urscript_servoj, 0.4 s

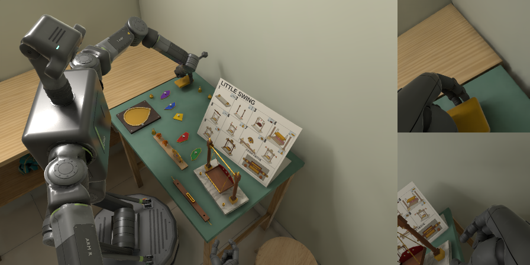R joints 77 77 -125 88 -141 -44 -70, 423 -340 149, 11 94 -31, 99 -11 2, 15, tips 15 26 124, 15 68 125, 7 44 74, -10 40 66, -22 39 60. L joints 83 63 -122 72 -116 73 -32, 404 614 44, 15 8 -99, 51 -86 1, 54, tips 15 -11 125, 24 -79 125, 7 -80 125, -9 -40 57, -21 -40 52. Torso joints 350. Base. Camera 297 -648 1110, 9 63 -77, 99 -13 0
servoj([1.3426, 1.3519, -2.1777, 1.5310, -2.4678, -0.7624, -1.2304]) # right
rq_move(214) # right
set_thumb([0.015, 0.026, 0.124]) # right
set_index([0.015, 0.068, 0.125]) # right
set_middle([0.007, 0.044, 0.074]) # right
set_ring([-0.010, 0.040, 0.066]) # right
set_little([-0.022, 0.039, 0.060]) # right
servoj([1.4432, 1.1000, -2.1289, 1.2526, -2.0161, 1.2764, -0.5631]) # left
rq_move(113) # left
set_thumb([0.015, -0.011, 0.125]) # left
set_index([0.024, -0.079, 0.125]) # left
set_middle([0.007, -0.080, 0.125]) # left
set_ring([-0.009, -0.040, 0.057]) # left
set_little([-0.021, -0.040, 0.052]) # left
set_torso([0.350])
set_base([0.000, 0.000, 0.0000])

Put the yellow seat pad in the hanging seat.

set_ring([-0.010, 0.040, 0.065]) # right
set_little([-0.021, 0.039, 0.060]) # right
servoj([1.4794, 1.1253, -2.1215, 1.2869, -2.0238, 1.3130, -0.5770]) # left
rq_move(151) # left
set_thumb([0.016, -0.023, 0.124]) # left
set_index([0.024, -0.072, 0.125]) # left
set_middle([0.006, -0.074, 0.124]) # left
set_ring([-0.010, -0.043, 0.056]) # left
set_little([-0.022, -0.042, 0.051]) # left
set_base([0.000, 0.000, -0.0001])
